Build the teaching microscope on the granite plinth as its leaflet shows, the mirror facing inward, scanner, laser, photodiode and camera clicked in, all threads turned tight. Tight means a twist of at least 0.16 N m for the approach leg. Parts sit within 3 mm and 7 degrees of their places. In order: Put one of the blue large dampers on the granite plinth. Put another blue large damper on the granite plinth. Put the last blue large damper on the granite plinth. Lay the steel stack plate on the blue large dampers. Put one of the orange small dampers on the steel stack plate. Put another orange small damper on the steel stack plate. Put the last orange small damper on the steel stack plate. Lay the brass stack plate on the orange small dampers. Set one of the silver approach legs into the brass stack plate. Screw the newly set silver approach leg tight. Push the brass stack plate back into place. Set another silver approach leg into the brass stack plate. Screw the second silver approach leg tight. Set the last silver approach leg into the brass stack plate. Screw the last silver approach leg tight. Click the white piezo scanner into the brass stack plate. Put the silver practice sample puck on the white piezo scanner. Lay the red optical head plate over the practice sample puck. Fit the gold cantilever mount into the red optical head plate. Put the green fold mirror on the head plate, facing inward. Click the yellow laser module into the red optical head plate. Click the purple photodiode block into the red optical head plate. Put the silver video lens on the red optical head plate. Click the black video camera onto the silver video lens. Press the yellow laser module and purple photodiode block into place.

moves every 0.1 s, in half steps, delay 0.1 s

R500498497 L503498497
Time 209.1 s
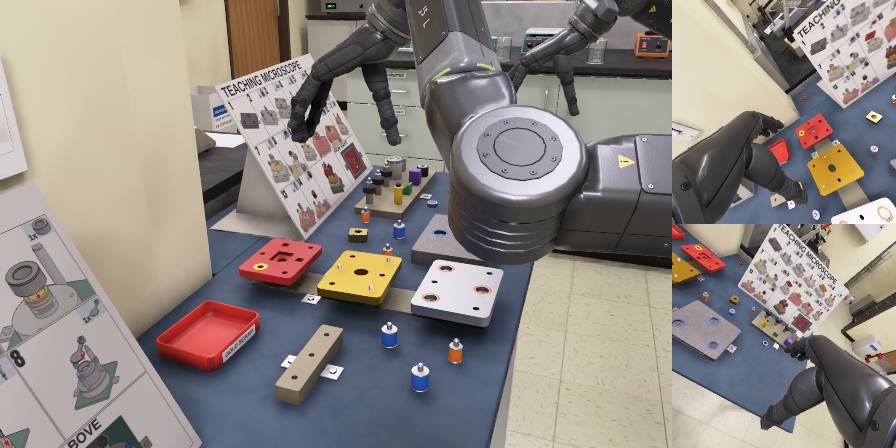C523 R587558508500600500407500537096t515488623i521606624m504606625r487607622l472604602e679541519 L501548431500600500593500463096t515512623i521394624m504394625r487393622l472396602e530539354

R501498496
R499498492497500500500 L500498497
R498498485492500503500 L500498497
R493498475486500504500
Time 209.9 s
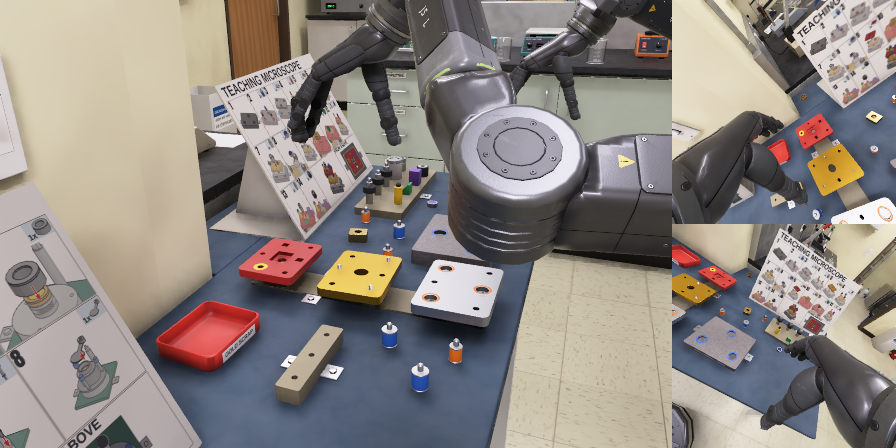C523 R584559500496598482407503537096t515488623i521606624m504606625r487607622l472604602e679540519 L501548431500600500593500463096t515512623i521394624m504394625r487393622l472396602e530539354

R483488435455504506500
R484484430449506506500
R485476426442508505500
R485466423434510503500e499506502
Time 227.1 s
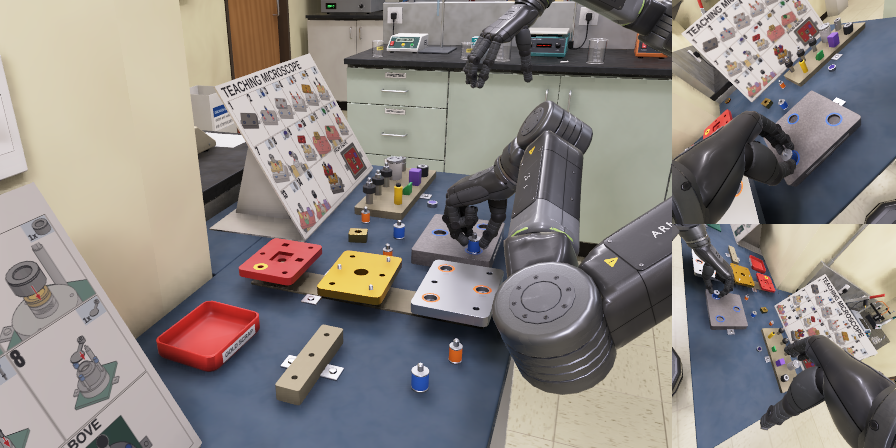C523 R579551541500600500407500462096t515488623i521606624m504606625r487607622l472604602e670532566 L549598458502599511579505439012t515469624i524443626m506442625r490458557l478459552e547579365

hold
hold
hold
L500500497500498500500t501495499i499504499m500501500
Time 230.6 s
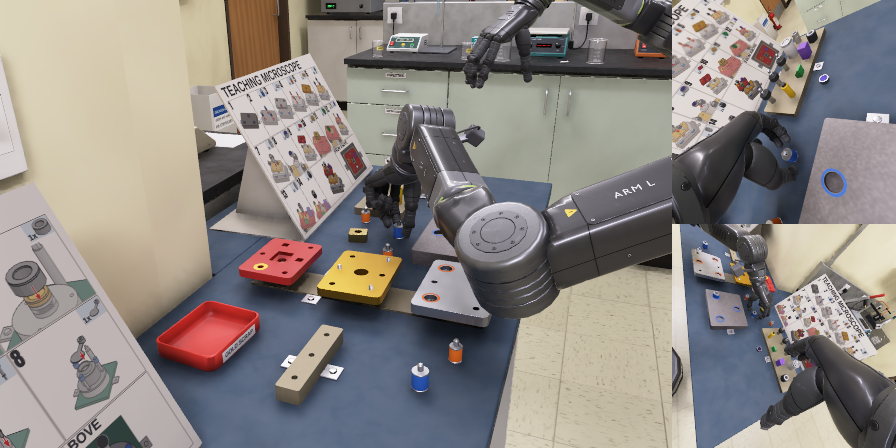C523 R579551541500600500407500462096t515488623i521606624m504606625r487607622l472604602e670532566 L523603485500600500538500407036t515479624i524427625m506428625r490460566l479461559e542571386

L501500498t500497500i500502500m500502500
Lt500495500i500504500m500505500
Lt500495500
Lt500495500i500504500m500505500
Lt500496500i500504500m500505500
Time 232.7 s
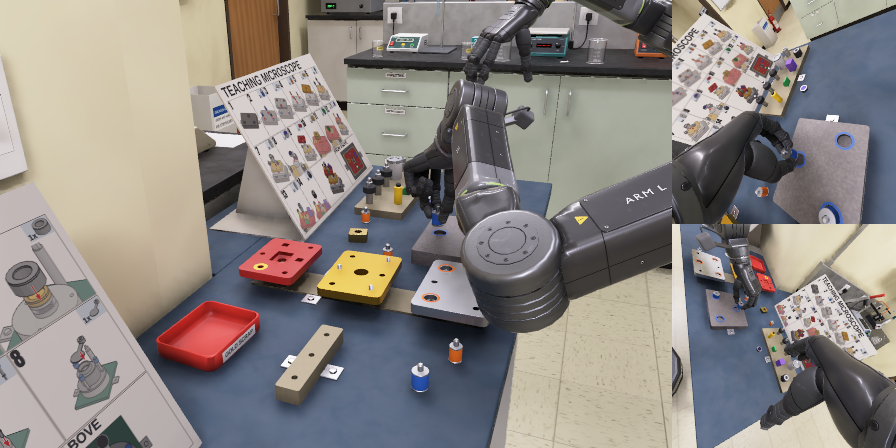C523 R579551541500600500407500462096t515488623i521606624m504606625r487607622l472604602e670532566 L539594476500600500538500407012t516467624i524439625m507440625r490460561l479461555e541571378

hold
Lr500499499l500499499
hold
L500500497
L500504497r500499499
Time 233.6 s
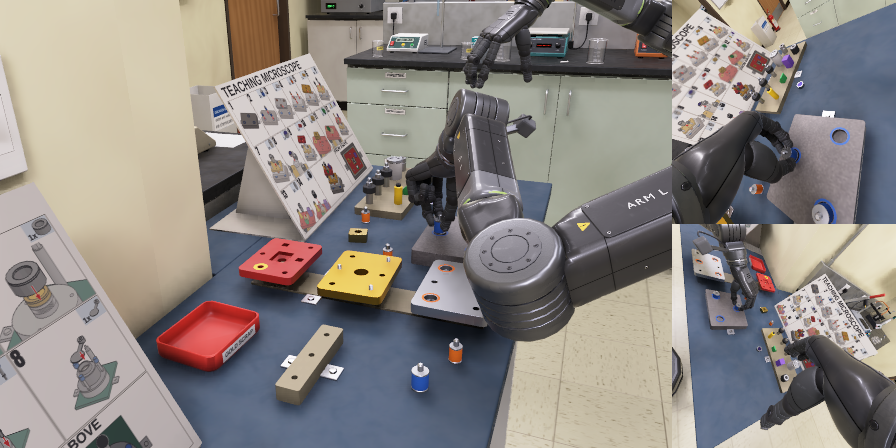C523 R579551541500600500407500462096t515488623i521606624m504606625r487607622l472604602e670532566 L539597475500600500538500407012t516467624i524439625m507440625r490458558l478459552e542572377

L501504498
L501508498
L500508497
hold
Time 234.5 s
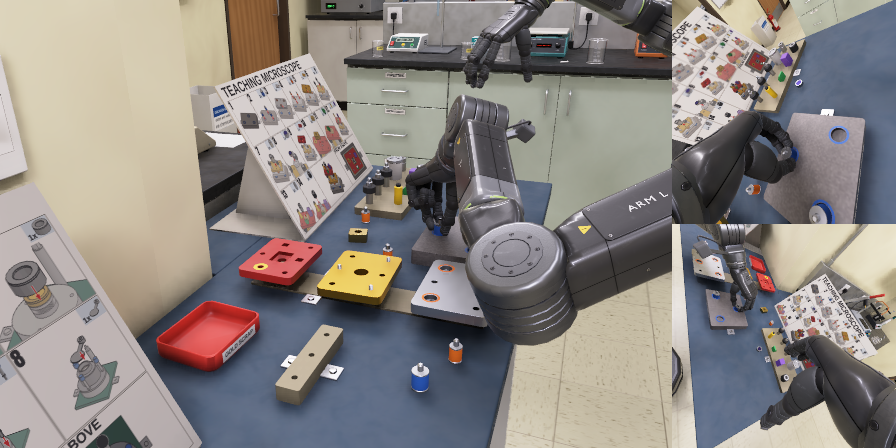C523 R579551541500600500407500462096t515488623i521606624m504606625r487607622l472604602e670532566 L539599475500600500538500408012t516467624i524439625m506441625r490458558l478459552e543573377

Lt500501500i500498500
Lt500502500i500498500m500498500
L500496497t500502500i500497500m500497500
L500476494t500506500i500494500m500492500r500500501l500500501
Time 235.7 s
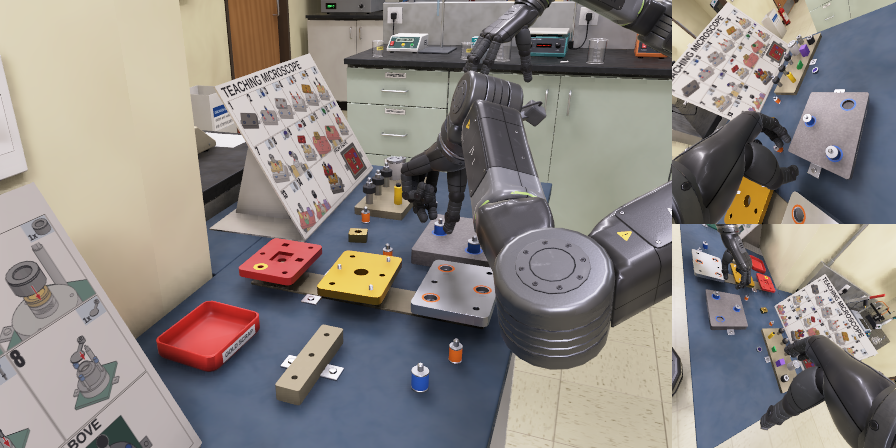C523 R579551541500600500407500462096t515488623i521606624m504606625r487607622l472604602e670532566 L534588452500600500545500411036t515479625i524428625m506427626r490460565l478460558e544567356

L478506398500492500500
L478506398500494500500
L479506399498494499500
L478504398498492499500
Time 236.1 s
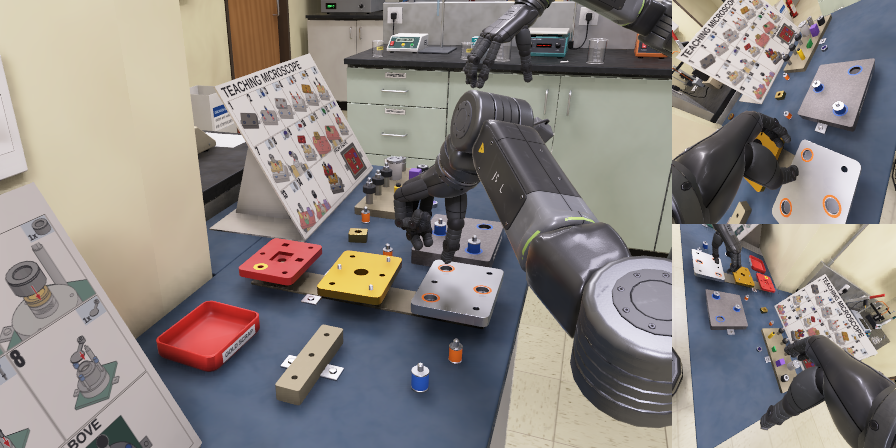C523 R579551541500600500407500462096t515488623i521606624m504606625r487607622l472604602e670532566 L529589431500600501550501413036t515479625i524428625m506427626r490460566l478461559e554563335

L478504401500492500500
L478506401500492500500
L478506401500492500500
L476504400500492500500
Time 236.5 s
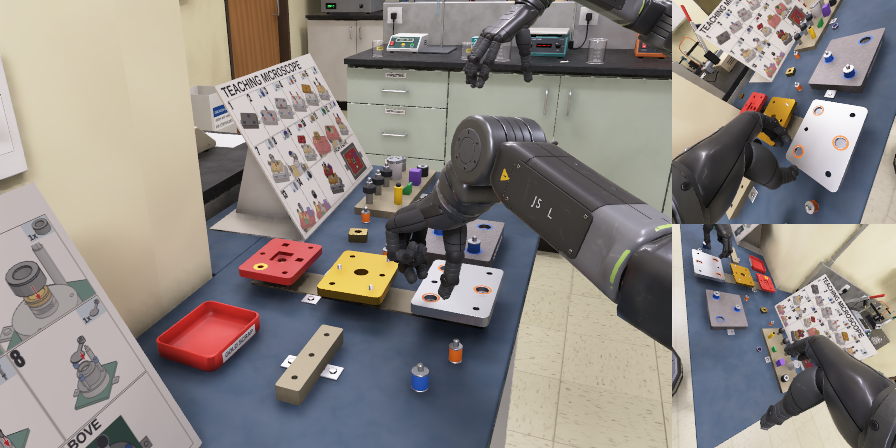C523 R579551541500600500407500462096t515488623i521606624m504606625r487607622l472604602e670532566 L525591409500600500555500416036t515479625i524428625m506427626r490460566l478461559e568552317

L478506404500494500500
L480508416498494499500
L484512433498494499500
L488516455
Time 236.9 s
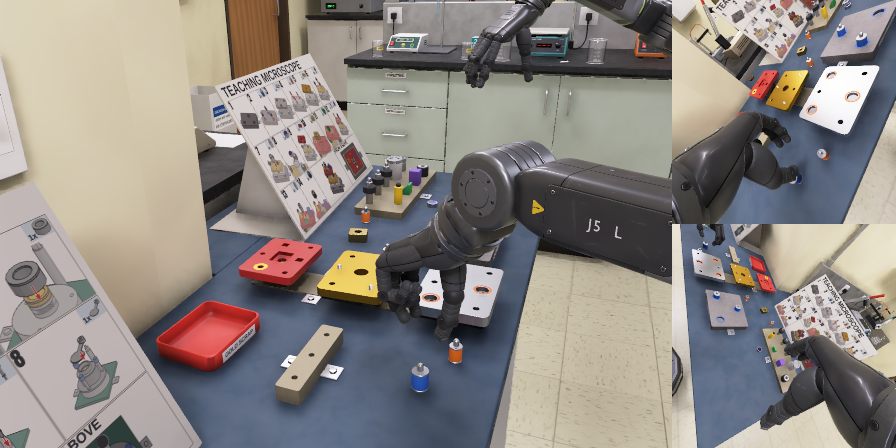C523 R579551541500600500407500462096t515488623i521606624m504606625r487607622l472604602e670532566 L520592389500600500559500419036t515479625i524428625m506427626r490460566l478461559e581539308

L494516473500498500500
L498510490
L500504497
hold
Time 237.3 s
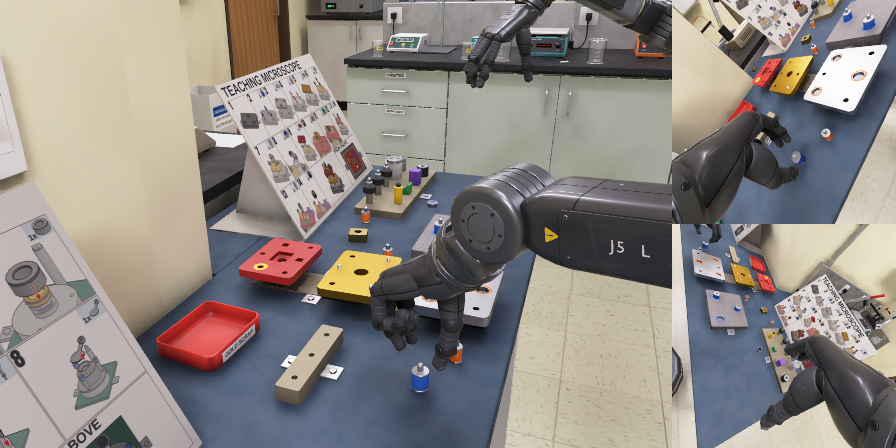C523 R579551541500600500407500462096t515488623i521606624m504606625r487607622l472604602e670532566 L519595382500600500560500420036t515479625i524428625m506427626r490460566l478461559e585535307

hold
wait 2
L500498503
L499498504
hold
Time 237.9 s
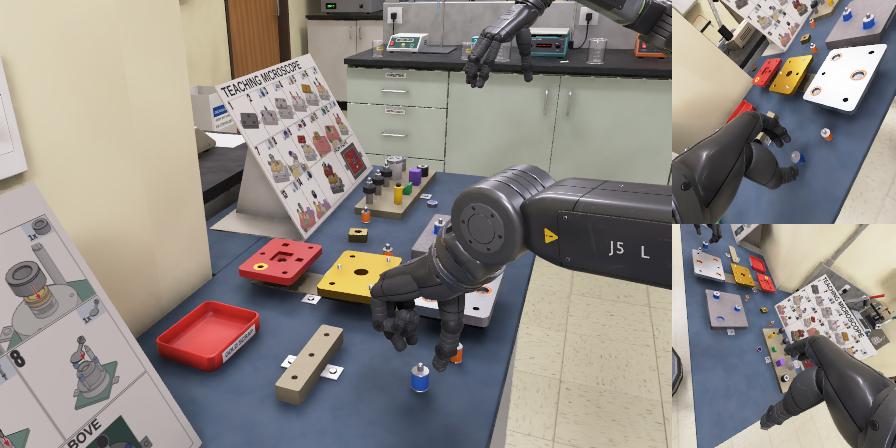C523 R579551541500600500407500462096t515488623i521606624m504606625r487607622l472604602e670532566 L519595383500600500560500420036t515479625i524428625m506427626r490460566l478461559e585535307

hold
L502500501
hold
L500502500
L498508499
L500518500
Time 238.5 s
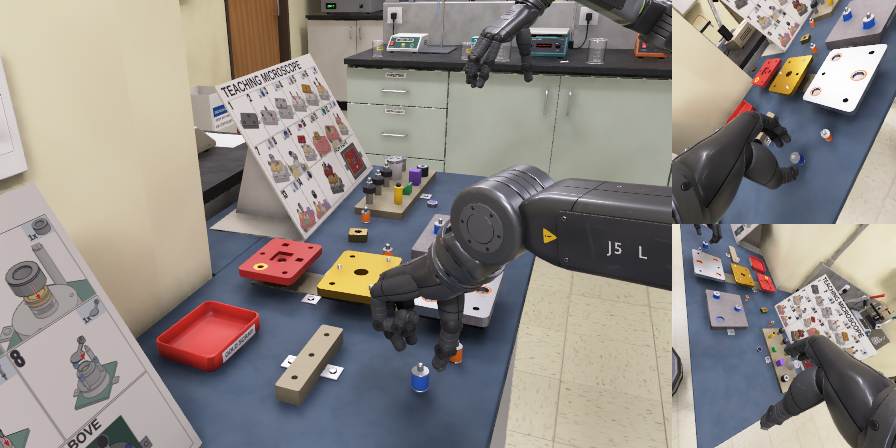C523 R579551541500600500407500462096t515488623i521606624m504606625r487607622l472604602e670532566 L519596383500600500560500420036t515479625i524428625m506427626r490460566l478461559e584535307

L499528502
L499530502
L500526500
L500516500
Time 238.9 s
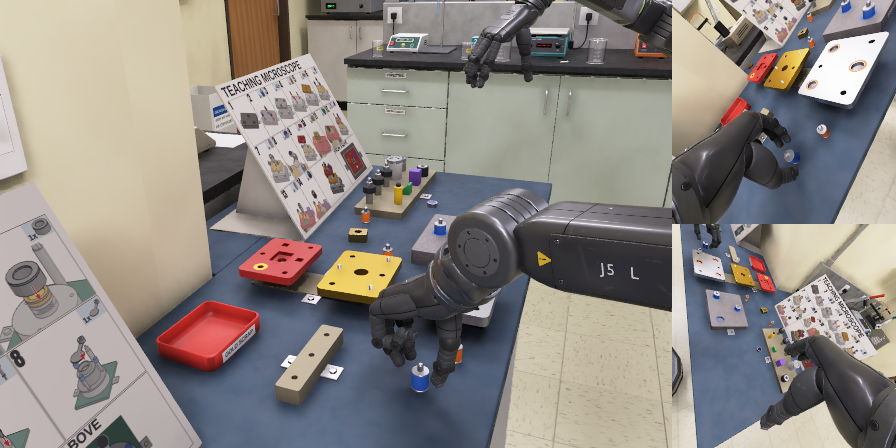C523 R579551541500600500407500462096t515488623i521606624m504606625r487607622l472604602e670532566 L519602383500600500560500420036t515479625i524428625m506427626r490460566l478461559e583536307

hold
hold
hold
L500500500t500494500i500505500m500506500
hold
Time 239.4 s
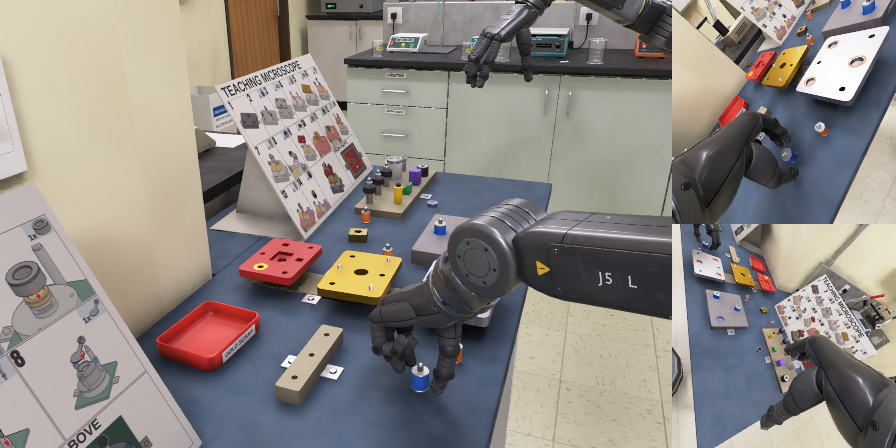C523 R579551541500600500407500462096t515488623i521606624m504606625r487607622l472604602e670532566 L519603383500600500560500420036t515479625i524428625m506428626r490460566l478461559e583537307

Lt500494500i500505500m500506500
Lt500494500i500505500m500506500
Lt499494500i500505500m500506500
Li500505500m500506500
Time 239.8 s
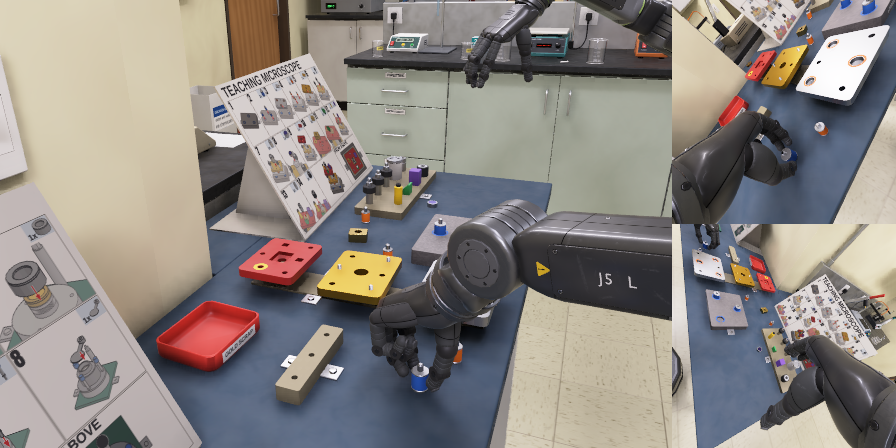C523 R579551541500600500407500462096t515488623i521606624m504606625r487607622l472604602e670532566 L519604383500600500560500420021t516471625i524435625m506436626r490460566l478461559e583537307

Lt500494500i500505500m500506500
Lt500499499i500505500m500501499
Li500505500
L500498500t500495499i499501500m500503499
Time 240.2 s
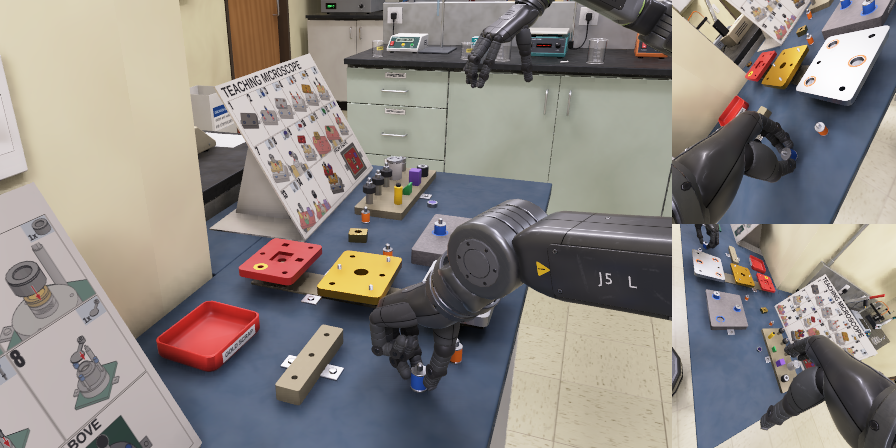C523 R579551541500600500407500462096t515488623i521606624m504606625r487607622l472604602e670532566 L519603383500600500560500420014t515469625i524440626m507439626r490460566l478461559e583537307

L500486500t501490498i499502499m500506499r500499498l500500499
L500470503i499501499m500505499r500500497l500500497
L505454515t501492498
L514442533i499503499r500500497
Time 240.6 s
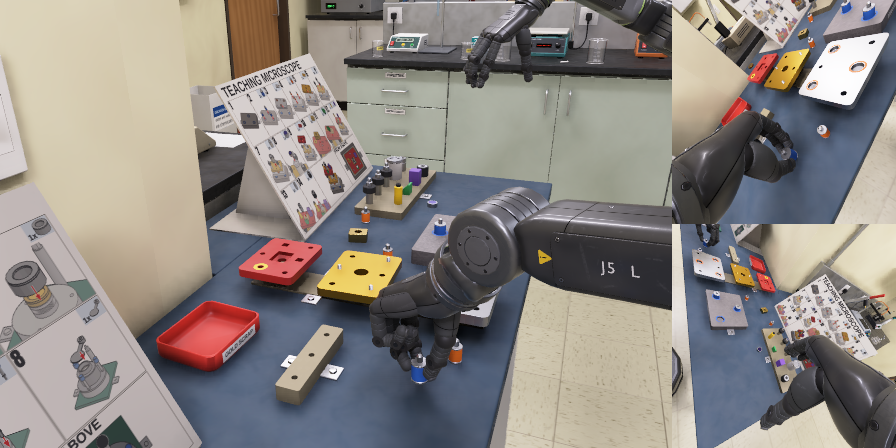C523 R579551541500600500407500462096t515488623i521606624m504606625r487607622l472604602e670532566 L519600383500600500560500420013t515467625i524439626m507440626r490460564l478460558e583536307

L525444556r500500497l501499498
L534452577
L539466592t500492498m499505498r500499498l500499498
L539478595i500504499e435560544
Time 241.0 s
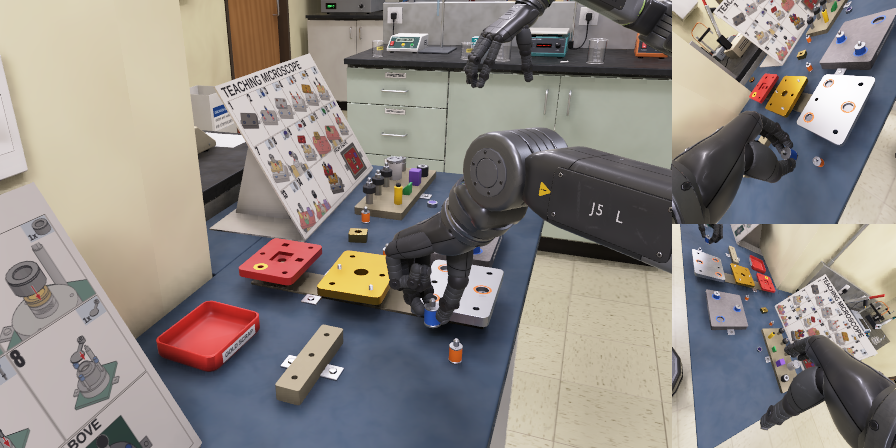C523 R579551541500600500407500462096t515488623i521606624m504606625r487607622l472604602e670532566 L524589397500600500560500420013t515467625i524439626m507440626r490460561l479460555e579541309

L532488600t500491498m499506498r500499498l500500498e425562559
L525494602
L525496602t500492498i499503499m500505498r499499498
L528496602t500493498m500504498
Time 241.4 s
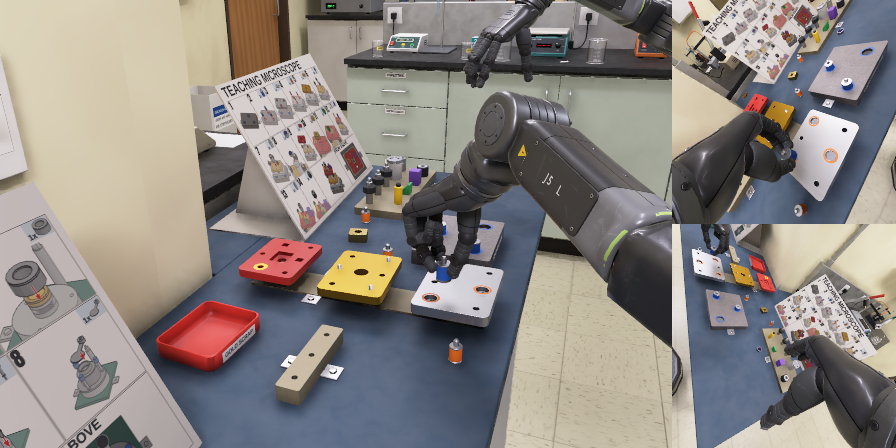C523 R579551541500600500407500462096t515488623i521606624m504606625r487607622l472604602e670532566 L531587418500600500560500420012t515467625i524440626m506440626r490459559l479459553e564554321

L534496601r500499500
L539496598r500500501l500500501
L547496592
L554496590
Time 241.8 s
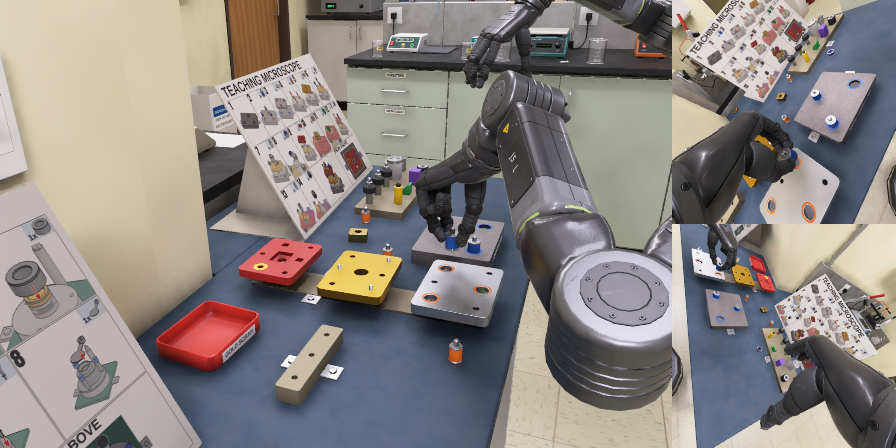C523 R579551541500600500407500462096t515488623i521606624m504606625r487607622l472604602e670532566 L538586439500600500560500420012t515468625i524440626m506440626r490458559l478460553e549564343

L560496587
L558494585
L551496587
L546502590e489500613
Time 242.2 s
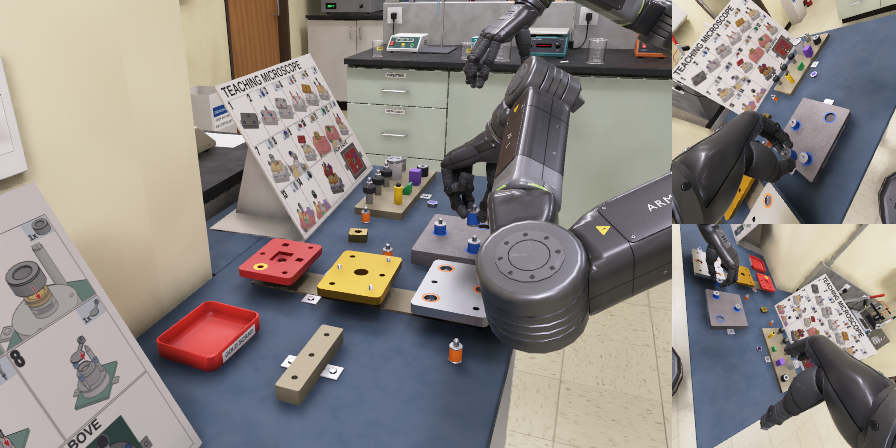C523 R579551541500600500407500462096t515488623i521606624m504606625r487607622l472604602e670532566 L550585459500600500560500420012t515468625i524440626m506440626r490458560l478459554e542569367

L541514589
L537524583
L527532558
L518536534t499492498m500505498
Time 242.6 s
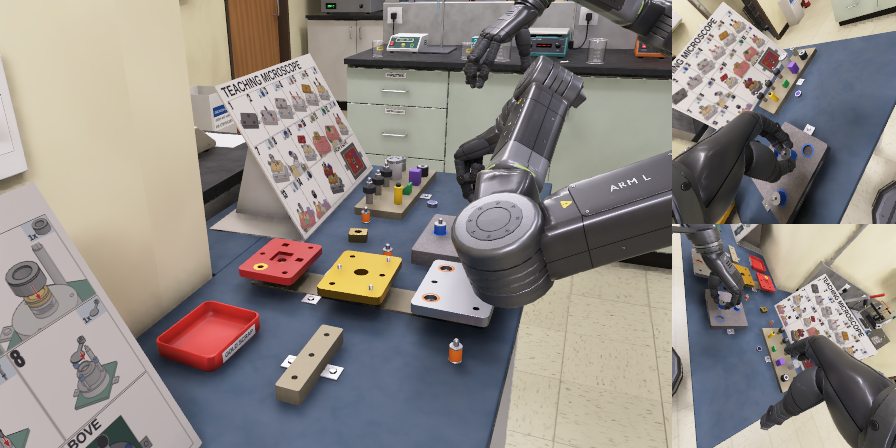C523 R579551541500600500407500462096t515488623i521606624m504606625r487607622l472604602e670533566 L558589478500600499560499420012t515468625i524440626m506440626r490458560l478459554e541570389

L508530512t499491498r500500499l501500499
L503522503t499493498i500502499
L501512498l501500500
hold
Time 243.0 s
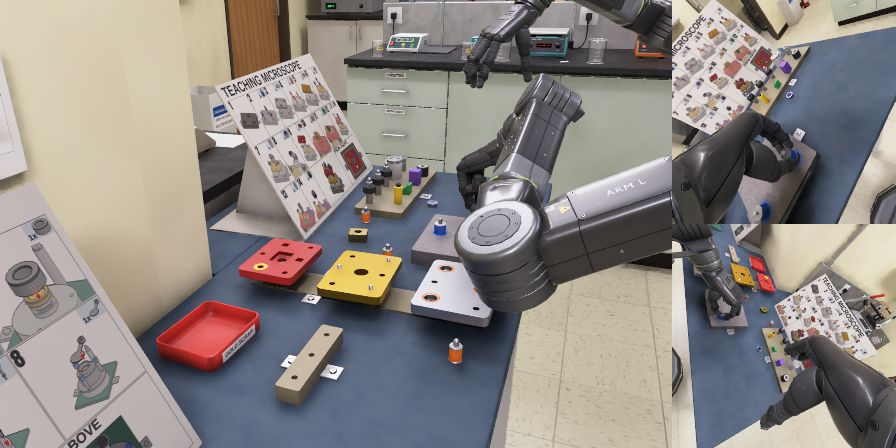C523 R579551541500600500407500462096t515488623i521606624m504606625r487607622l472604602e670532566 L560596481500600500560500420012t514467625i524440625m506440626r490458559l479460553e543574393

Lr500500501
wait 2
L500498497t500492498
Lr500500499
L500498494
hold
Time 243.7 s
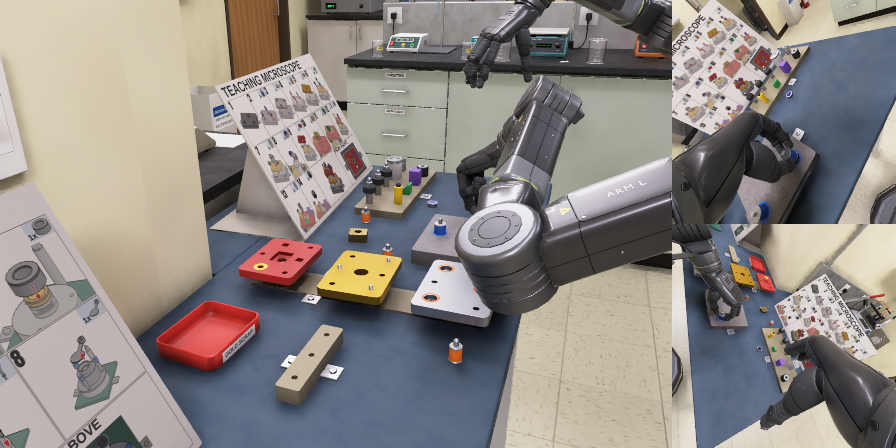C523 R579551541500600500407500462096t515488623i521606624m504606625r487607622l472604602e670532566 L560596481500600500560500420012t515468625i524440625m506440626r490458560l479460554e543574393

Ll500500499
hold
Li499503500
Li499503499m500506497r500499499
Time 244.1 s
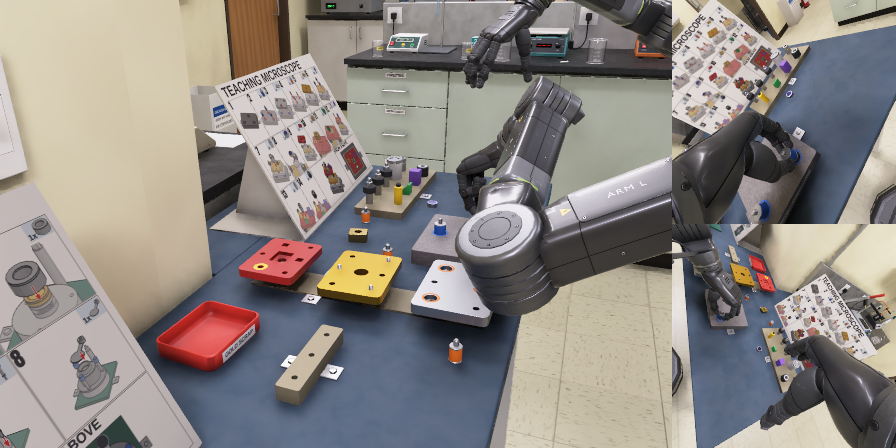C523 R579551541500600500407500462096t515488623i521606624m504606625r487607622l472604602e670532566 L559596480500600500560500420012t515467625i524440625m506440626r490459559l479460553e543574392

L501502498t500491498
L501504498
L503506497
L501506496l500499499
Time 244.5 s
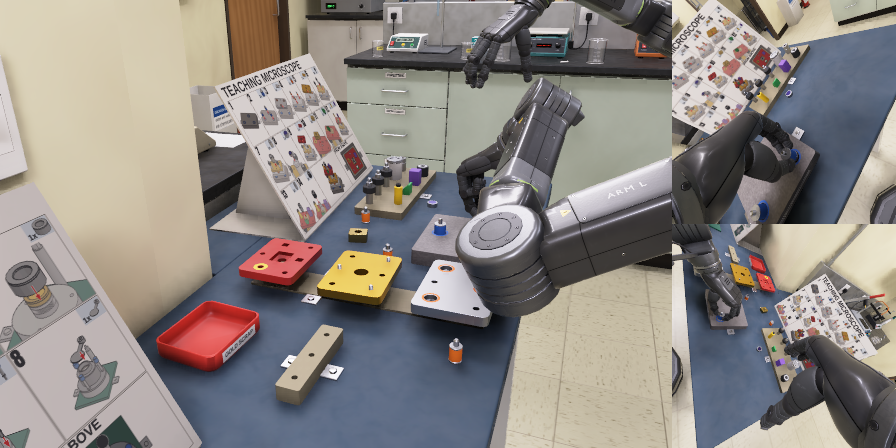C523 R579551541500600500407500462096t515488623i521606624m504606625r487607622l472604602e670533566 L560597481500600500560500420012t514468625i524440625m506441625r490458558l479460553e543575392

L500506497
L500506497
L501506498
L501504498
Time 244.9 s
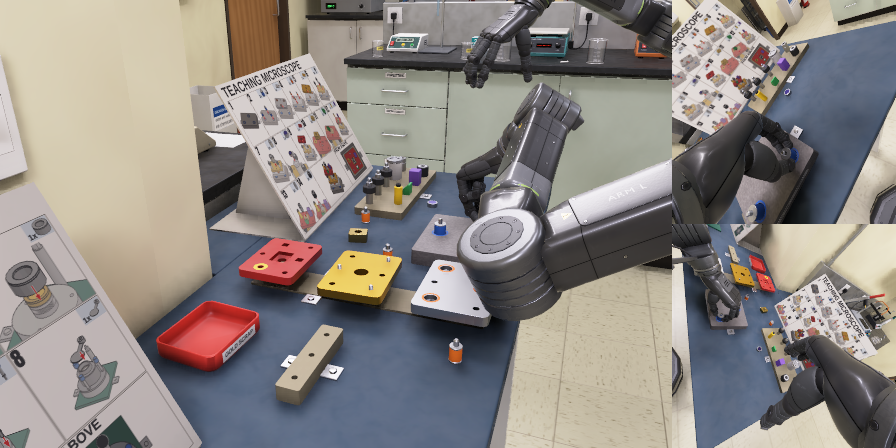C523 R579551541500600500407500462096t515488623i521606624m504606625r487607622l472604602e670532566 L560599480500600500560500420012t514468625i524440625m506441625r490458558l478459552e544575392

L500502497
hold
hold
hold
L500500497500498500500t500495499i500501500m500503499
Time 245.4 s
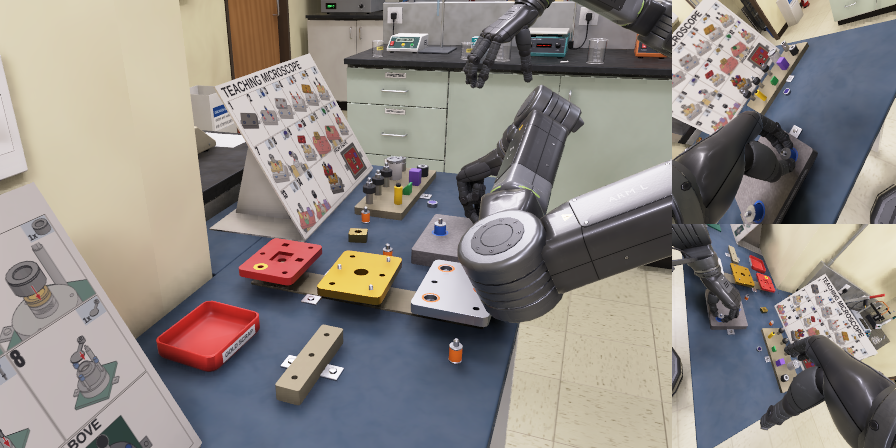C523 R579551541500600500407500462096t515488623i521606624m504606625r487607622l472604602e670532566 L560599480500600500560500420012t515468625i524440625m506441625r490458558l478459552e544576391

L500498497500496500500t500501500i500501500m500501500
Li500499500m500499500
L501500498t500502500i500498500m500498500
L501500498t500502500i500497500m500497500
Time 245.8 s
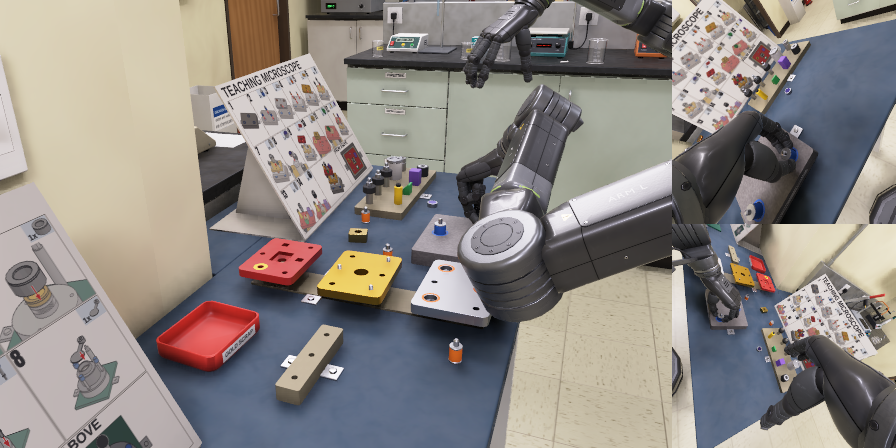C523 R579551541500600500407500462096t515488623i521606624m504606625r487607622l472604602e670532566 L560599480500600500562500421014t515469625i524440625m506440626r490458558l478459552e544576392

L501496498t500503500i500497500m500497500
L501482498t500508499i500492500m500492500r500501502l500501501
L501470498t500509499i500490500m500490500r500501505l500500503
L501464498502502501500i500493500r500500504l500502505
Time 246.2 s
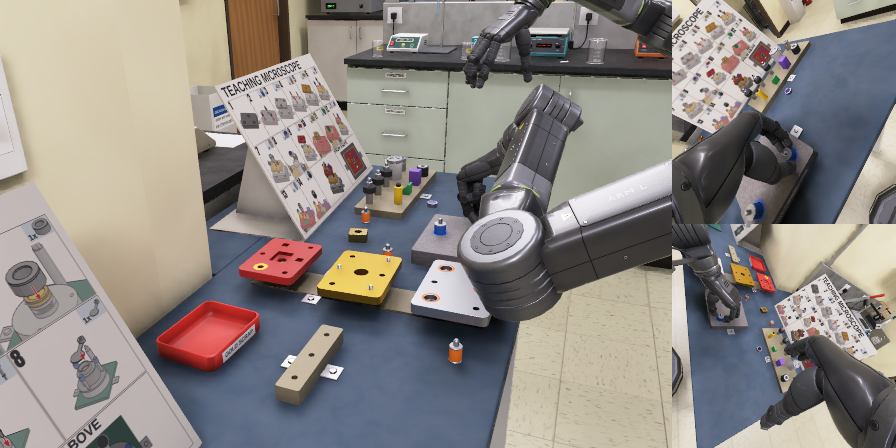C523 R579551541500600500407500462096t515488623i521606624m504606625r487607622l472604602e670533566 L560598480500600500562500421022t514472625i524435625m506436625r490458558l478459552e544576392

L500464497t500503500r500500504l500501504
L500468497500502500500i500499500l500500503
L501476498r500500502l500500502
L501486498r500500502
